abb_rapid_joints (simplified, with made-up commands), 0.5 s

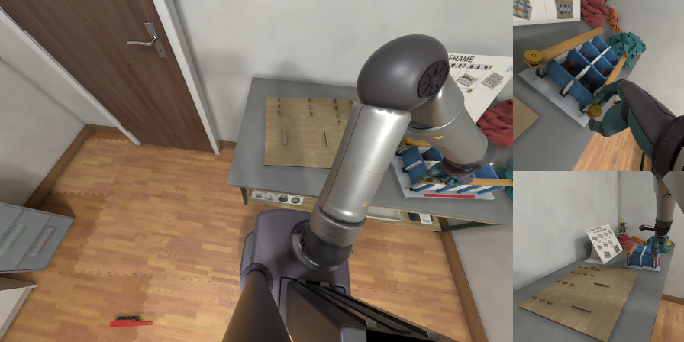R joints 2 34 -66 111 52 24 -22, 334 -404 120, -1 2 -100, 28 -96 -2, 34, tips 15 22 124, 24 71 125, 6 71 125, -10 40 64, -22 40 58. Torso joints 607. Base. Camera 3 162 671, 44 6 -90, 14 -99 0
MoveAbsJ [1.7,34.4,-65.6,111.3,51.5,24.3,-21.6], v10, fine, tool0;
g_MoveTo 34.0;
Set_thumb [14.9,22.3,124.2];
Set_index [23.8,71.3,125.1];
Set_middle [6.4,71.4,125.0];
Set_ring [-9.8,39.6,64.1];
Set_little [-21.9,40.0,57.8];
Set_torso [606.6];
Set_base [0.0,0.0,0.0];

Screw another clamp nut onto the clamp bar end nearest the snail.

MoveAbsJ [40.5,26.6,-33.4,104.4,65.1,46.3,-94.2], v400, fine, tool0;
g_MoveTo 34.2;
Set_thumb [15.6,22.5,124.2];
Set_index [23.5,71.8,124.9];
Set_middle [6.4,71.3,125.0];
Set_ring [-9.8,39.7,66.2];
Set_little [-20.8,38.8,59.7];
